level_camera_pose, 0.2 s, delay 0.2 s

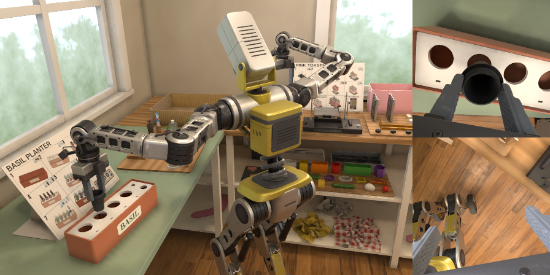R 343 466 1747, 0 100 0, 85 0 53, 110. L -384 594 1006, 0 100 1, 42 -1 91, 46. Base. Camera 1583, -2 39 92, 100 6 0
R586616687500600500585500553110 L404649501500600501542499591046 B500500500

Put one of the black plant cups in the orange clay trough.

R586617687 L404649501500600500543500590038
